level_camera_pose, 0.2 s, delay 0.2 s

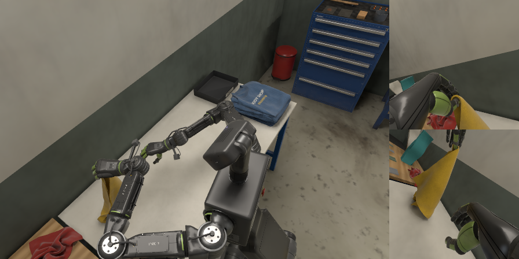R -298 1117 836, -41 91 -5, -90 -41 -12, 38, tips 15 20 124, 21 73 125, 4 73 125, -13 74 122, -28 76 109. L -450 928 663, -52 80 31, 85 51 12, 0, tips 17 -42 122, 21 -57 125, 4 -55 124, -13 -53 121, -28 -55 109. Base. Camera 1294, -4 73 69, 100 6 0
R425779459459591495410459488038t500500500i500500500m500500500r500500500l500500500 L388732416448580531585551512000t500500500i500500500m500500500r500500500l500500500 B500500500

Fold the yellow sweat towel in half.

R431779456456590497411456491044t501496500i500503500m500504500r500503500l500503500 L390722417449581528584554500000t500490496i500508497m500502499
